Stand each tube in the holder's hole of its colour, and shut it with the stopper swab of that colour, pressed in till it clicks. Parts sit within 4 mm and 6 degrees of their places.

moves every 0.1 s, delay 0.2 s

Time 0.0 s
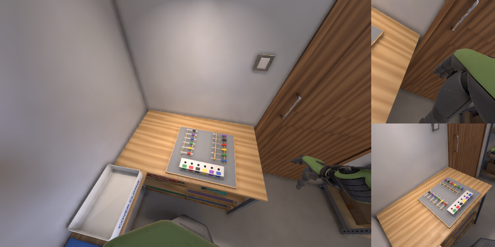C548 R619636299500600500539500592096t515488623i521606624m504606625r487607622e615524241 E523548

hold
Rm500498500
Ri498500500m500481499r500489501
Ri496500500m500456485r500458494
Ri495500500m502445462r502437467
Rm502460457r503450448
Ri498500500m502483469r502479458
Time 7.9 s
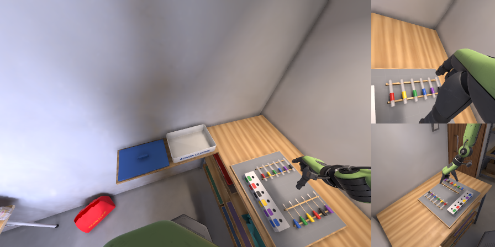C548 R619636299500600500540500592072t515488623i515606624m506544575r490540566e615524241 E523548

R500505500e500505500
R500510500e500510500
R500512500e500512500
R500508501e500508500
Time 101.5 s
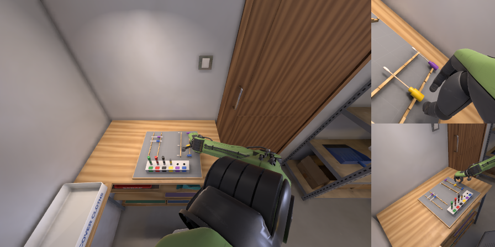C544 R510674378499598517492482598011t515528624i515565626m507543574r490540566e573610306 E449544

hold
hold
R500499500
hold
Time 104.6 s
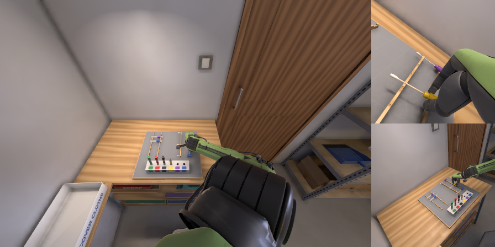C544 R502674378497598518486482597004t515532625i516559626m507543572r490540564e567615304 E449544

R485485486511464493500
R485485485513462492500
R485486484514462492500
R485486483515462493500
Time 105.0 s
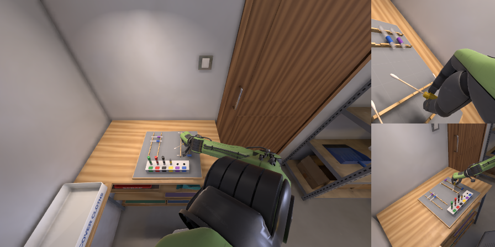C544 R495668374494595532440472574004t515532625i516559626m507543572r490540564e575607306 E449544

R485486482516462494500
R486486482518463495500
R487486482519464496500
R488485482520464497500
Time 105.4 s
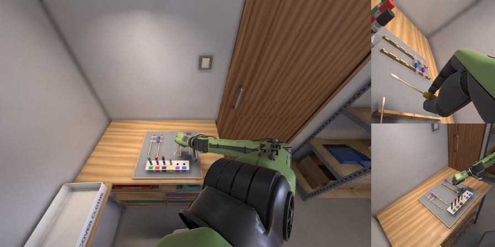C544 R489661367482586547409467524004t515532625i516559626m507543572r490540564e580597310 E449544

R489484481521465499500
R491484481523466501500
R492483480524467503500
R494482480525469505500
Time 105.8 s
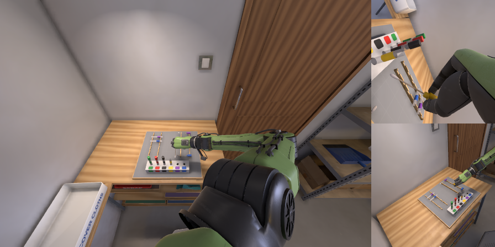C544 R484655360460573556408470474004t515532625i516559626m507543572r490540564e581591313 E449544

R495481479526470507500
R497481478527473510500
R498481478526476513500
R499483478524483516500
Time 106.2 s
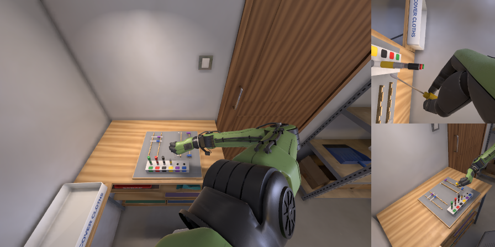C544 R480646350427543553436485424004t515532625i516559626m507543572r490540564e582585317 E449544

R499486479521490517500
R498494483516499514500
R497502487511505509500
R498507493505507505500
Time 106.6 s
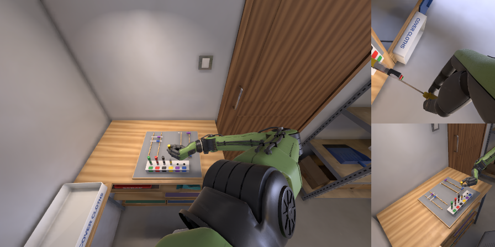C544 R479639343413512548452497412004t515532625i516559626m507543572r490540564e583588313 E449544

R499508497501506502500
R499506499500504500500
hold
hold
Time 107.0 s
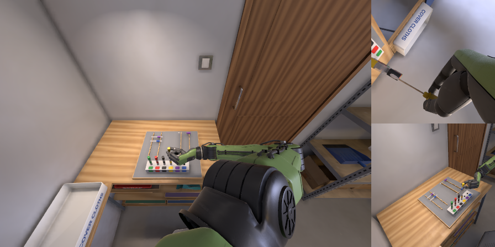C544 R478641340417503556444500417004t515532625i516559626m507543572r490540564e584597304 E449544

R500500500
R500500500500500500500
R499502500500502500500
R498504499500504500500
R498506498500505500500
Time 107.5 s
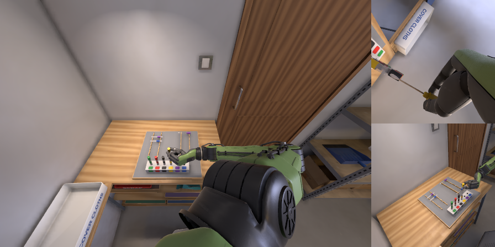C544 R478642340418504557443500418004t515532625i516559626m507543572r490540564e584597304 E449544

R499508498500506500500
R499513498500509500500
R498517498500513500500
R498521498500516500500
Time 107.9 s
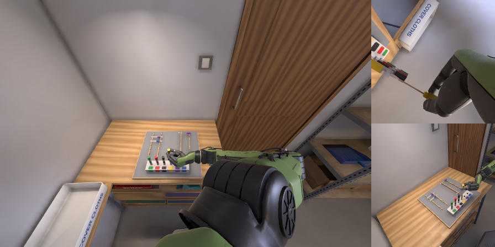C544 R478645340424503565435500424004t515532625i516559626m507543572r490540564e584603297 E449544

R498524498500517500500
R498522498500514500500
R498519499500510500500
R498513499499507500500
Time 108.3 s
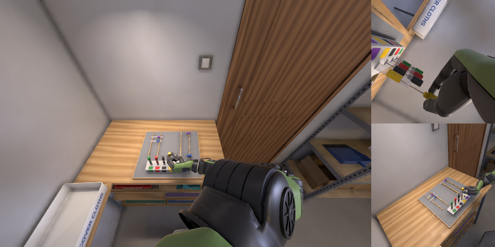C544 R478655340441503580420500441004t515532625i516559626m507543572r490540564e580615282 E449544

R499509500499504500500
R499504500500502500500
hold
hold
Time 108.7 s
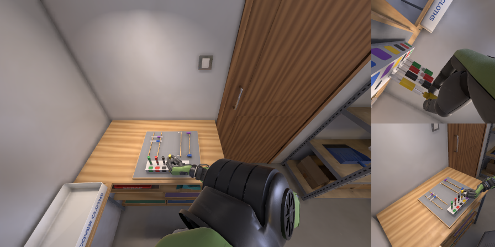C544 R478659340447503584415499447004t515532625i516559626m507543572r490540564e577620277 E449544

hold
R501501499
R501502499
R500503499500501500500
R499504500500502500500
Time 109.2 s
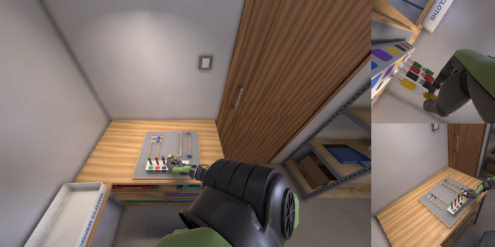C544 R478659340447503585415500447004t515532625i516559626m507543572r490540564e577620276 E449544

hold
hold
hold
R500503500500501500500t500505499i501494498m500500498r500500499
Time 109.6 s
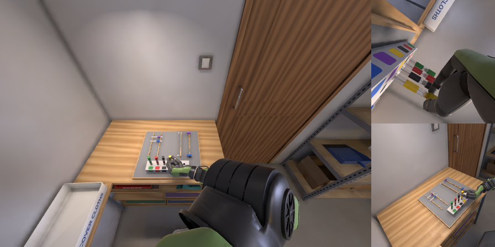C544 R478660340448503586414500448004t515532625i516559626m507543572r490540564e576621275 E449544

R499505499500502500500m500500497r500500498
R499506499500502500500t500506499i501494498r500501498
R499504500m500500498r500501498
R500503500500501500500
Rt501507498i501494498m500500498r500500498
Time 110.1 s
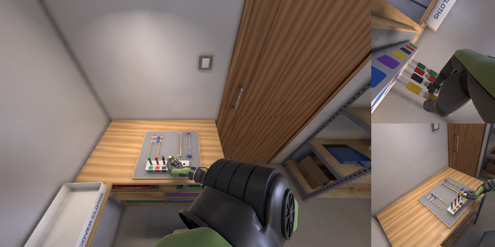C544 R478662340450503587413500450003t514532625i516558626m507544570r490541562e574622273 E449544

Rt501508498i501492498m500500498
Rt502509497i501491497m500500497r500501498
Rt502507498i501493498m500500498
Rt500502499i500498499m500500501r500500501
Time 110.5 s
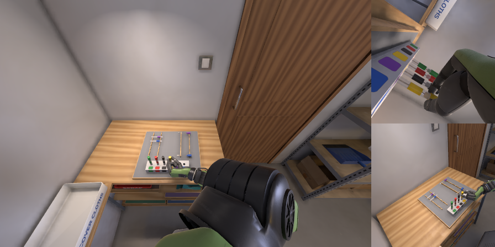C544 R477662340451503587413499451003t514533625i516558626m507544568r490541560e574623273 E449544

Rt500499500i500501500
Rt500498500i500502500
Rt501497500i500503500
Rt500496500i499504500
Rt500497500i499505500m500500502r500499502
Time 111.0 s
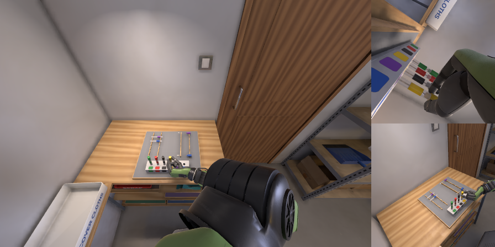C544 R478663340451503587413500451006t514531625i516560626m507544568r490542560e574623273 E449544

Rt501499500m500499503r500499504
Rm500499504r500499504
Rr500500503
R500499500m499500502r500500502
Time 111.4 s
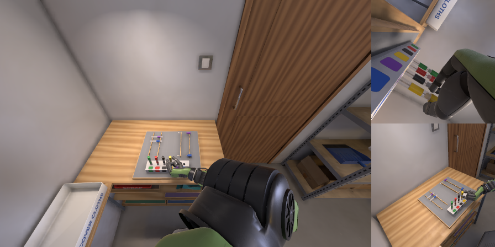C544 R478663340451503587413500451011t514528624i515565626m507543570r490541563e574623273 E449544

R501495499500498499500m499501502
R502490497500496499500i500499500
R504483496501492499500
R503477499502489498500
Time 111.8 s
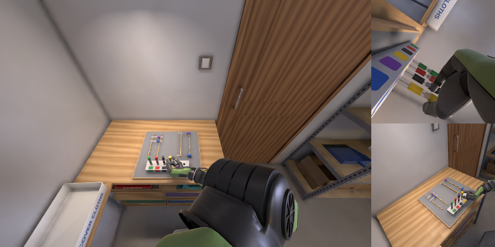C544 R478661339449503586414500449011t515528624i515566626m506543573r490541566e576621274 E449544

R498471509501486498500
R492471521497487497500
R488480536488495499500
R488492546478506501500
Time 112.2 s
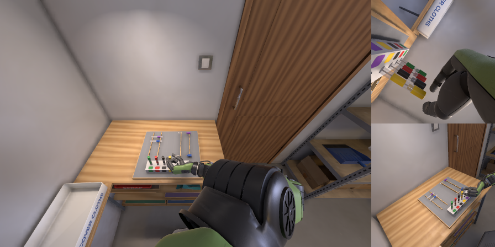C544 R478653340438504578422503438011t515528624i515565626m506544574r490541566e581613285 E449544

R489502551473514504500
R491508550473519507500
R490511549473522509500
R489511547473524510500
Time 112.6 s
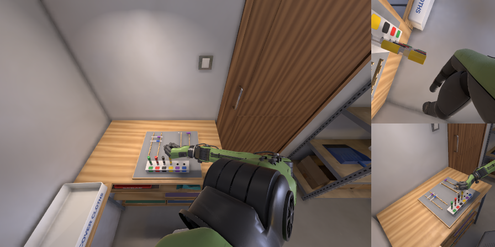C544 R473649360443526577418482445011t515528624i515565626m506544574r490541566e576610301 E449544

R488512546473524511500
R488512545473525512500
R487512543473525512500
R487512541473526512500
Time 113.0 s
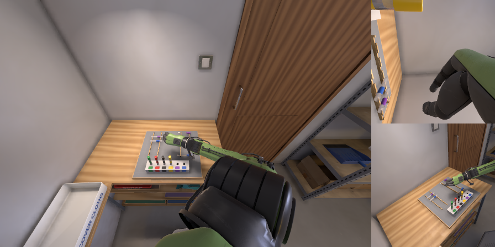C544 R470654380463550578412455487011t515528624i515565626m506544574r490541566e562620303 E449544

R487514537472526513500
R487515532471526514500
R487516525470527514500
R487517518470527515500
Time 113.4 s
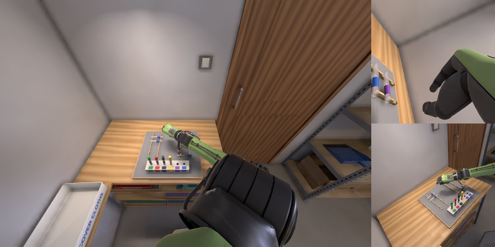C544 R466660396478574564426445538011t515528624i515565626m506544574r490541566e545625307 E449544

R487517511472526515500
R489516505474524515500
R491513501477523514500
R493510500481520512500
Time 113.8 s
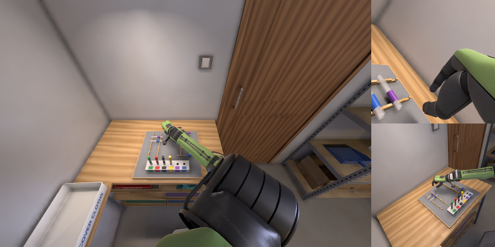C544 R461668401479591537460458582011t515528624i515565626m506544574r490541566e530627310 E449544

R495508500485517509500
R496507499488514507500
R497505499491510505500
R498503499494506503500
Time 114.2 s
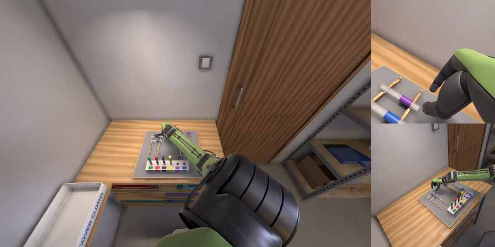C544 R458673401471594519491478597011t515528624i515565626m506544574r490541566e522626312 E449544

R499501499497503501500
hold
hold
R500500500
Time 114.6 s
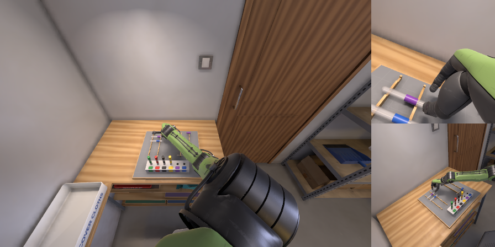C544 R457674400469594515500485599011t515528624i515565626m506544574r490541566e520626312 E449544

R499500500
R495501500499500500500
R489502500498500500500
R483505501496500500500
R479508501495501500500
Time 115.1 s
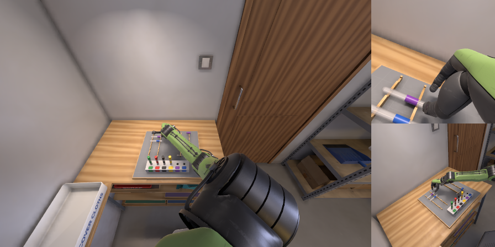C544 R456674400469594514500485599011t515528624i515565626m506544574r490541566e519626312 E449544

R480511501495501500500
R484513500495500500500
R491512500497500500500
R496510500
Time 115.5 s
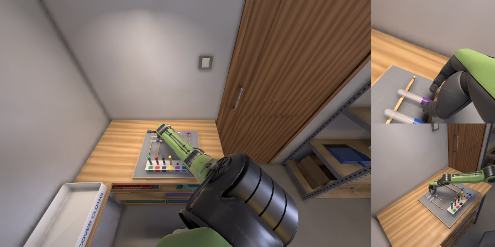C544 R448678400469595507501493600011t515528624i515565626m506544574r490541566e507622315 E449544

hold
hold
hold
Rt500505500i501494500
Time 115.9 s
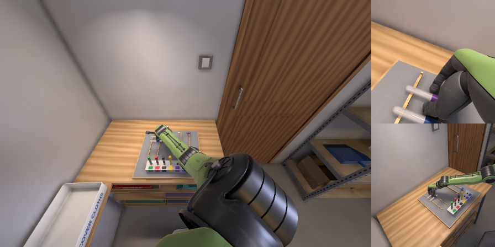C544 R446681400469595505501495600011t515528624i515565626m506544574r490541566e505622315 E449544

hold
Rt500505500i501493500
Rt500505500i500493500
Rt500505500i500495500
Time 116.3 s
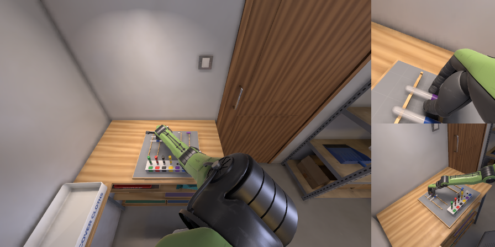C544 R446681400469595505501494600004t515533625i516559626m506544574r490541566e505622315 E449544

Rt500502499i500496498r500500499
R500498500m500500499
R500494500m500500498r500500498
R502487499502499500500i500498499
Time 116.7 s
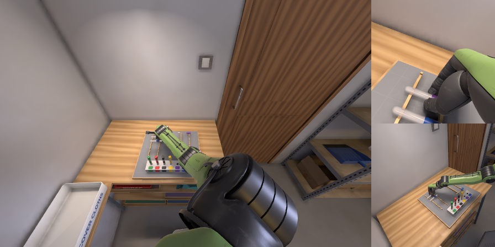C544 R446681400469595505501494600002t515533625i516557626m506544574r490541565e505622315 E449544

R505482497506496500500
R511480493511492500500
R516481488515488499500
R521481483519484498500
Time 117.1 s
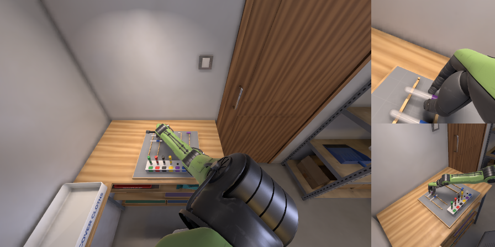C544 R447675400469594510497488599003t515533624i516557625m506544572r490541564e509623314 E449544

R524479478522480497500
R527479474524477495500
R527481472524475492500
R526484471524475489500
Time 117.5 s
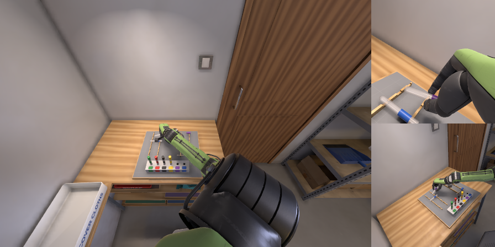C544 R458665392468589531468458585003t515533624i516557625m506544572r490541564e536629306 E449544

R525488472523474487500
R524491472523474486500
R523493472523474485500
R522495472523473485500
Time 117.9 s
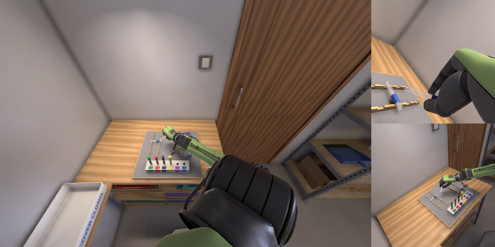C544 R468659381468581549433444549003t515533624i516557625m506544572r490541564e558622303 E449544

R521497472523473485500
R520498472523473485500
R520499472523473486500
R520501471523473487500
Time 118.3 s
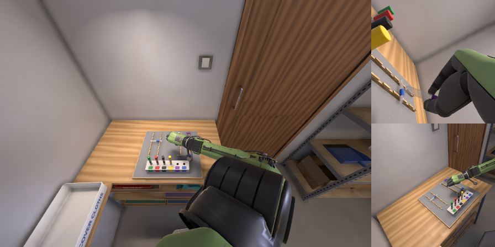C544 R476657371464571560413451507003t515533624i516557625m506544572r490541564e571613303 E449544

R520502470523473488500
R519503469524473490500
R517504468524475493500
R514505467523479496500
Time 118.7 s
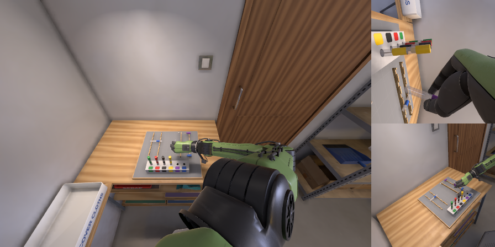C544 R484658357449555566415477453003t515533624i516557625m506544572r490541564e582597307 E449544

R510505466522484499500
R505507469518493501500
R501510477512502502500
R498511487506507502500
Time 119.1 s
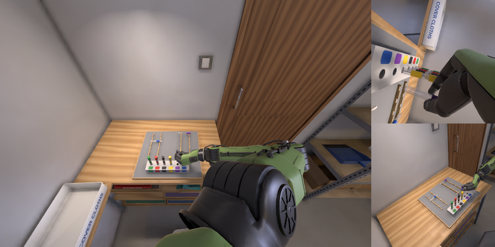C544 R488660343435536567427498431003t515533624i516557625m506544572r490541564e587596301 E449544

R498510494502507501500
R498507499500505500500
hold
hold
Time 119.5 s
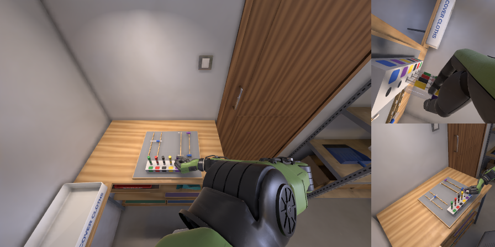C544 R488663340441530575421500438003t515533624i516557625m506544572r490541564e586604291 E449544

R500501500500500500500
hold
hold
R498502499500502500500
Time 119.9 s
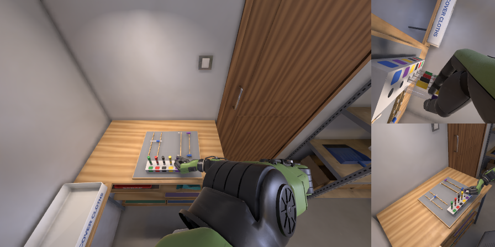C544 R488664340442530575421500439003t515533624i516557625m506544572r490541564e586605290 E449544

R497504498500504500500
R497505497500504500500
R498506498500504500500
R499507500500505500500
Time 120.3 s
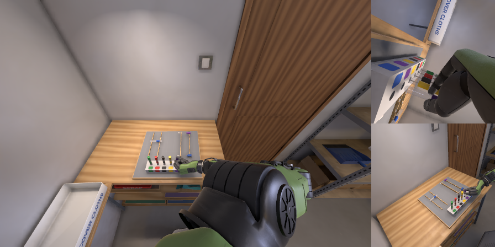C544 R487665340445530578418500442003t515533624i516557625m506544572r490541564e585607287 E449544

R499509500500505500500
R499511500500506500500
R499512499500506500500
R499511499499505500500
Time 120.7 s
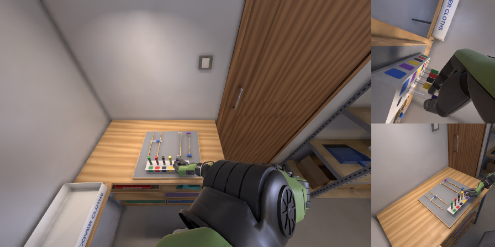C544 R487669340451530582414500449003t515533624i516557625m506544572r490541564e583612281 E449544

R500509500499504499500
R500506500500502500500
R500503500500501500500
hold
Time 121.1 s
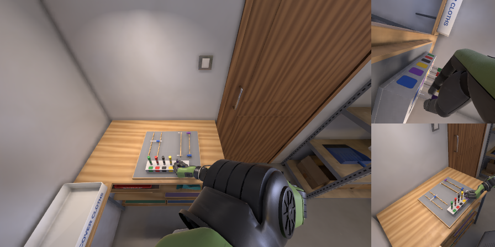C544 R487673340456531584411500454003t515533624i516557625m506544572r490541564e581616278 E449544

hold
Ri500499500m500500499
Rt500501500
Rt500499500i500501500m500500501
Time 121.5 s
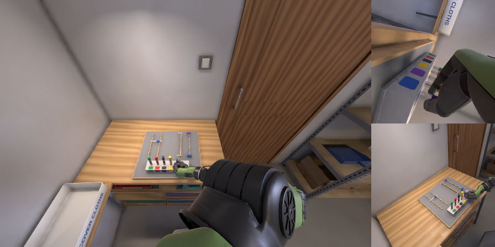C544 R487673340456531584411500454003t515533624i516557626m506544572r490541564e580616277 E449544

Rt500497500i500502500m500500501
Rt500496500i500504500
Rt500495500i499505500
Rt500498500i499505500r500500501
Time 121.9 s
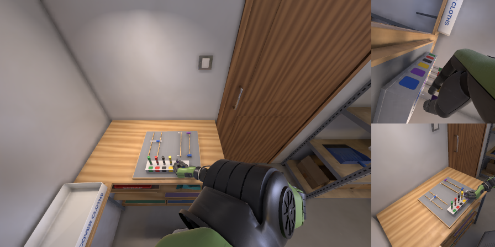C544 R487673340456531584411500454007t515530624i516559626m506544573r490541564e580616277 E449544

Rm500499501
Rt501501500r500500502
hold
R500500499i500501500
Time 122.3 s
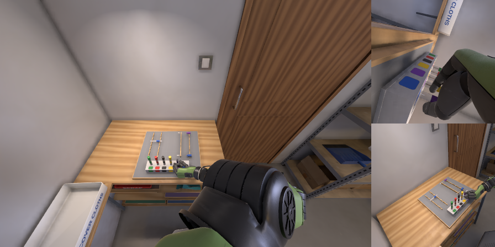C544 R487673340456531584411500454010t515528624i515564626m506543574r490540565e580616277 E449544

R502497496500498500500
R505494492500495500500
R512491490499491499500
R518489490497487497500
R524491500493485492500
